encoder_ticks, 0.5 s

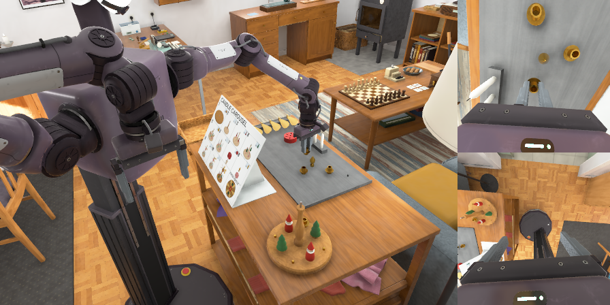R joints 164 47 -116 138 -75 54 -154, 293 -162 1242, 0 0 -100, -50 -87 1, 110. L joints 81 76 -122 63 -51 15 -127, 375 622 840, 0 0 -100, -50 -86 0, 17. Torso joints 814. Base. Camera 690 -514 1651, -43 70 -57, 88 47 -9
3908,2580,725,3616,1191,2665,299,110,2970,2909,659,2770,1464,2218,607,17,814,0,0,2048

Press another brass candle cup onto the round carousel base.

3907,2580,724,3615,1191,2664,299,110,3053,2989,727,3024,1340,2069,719,0,814,0,0,2048
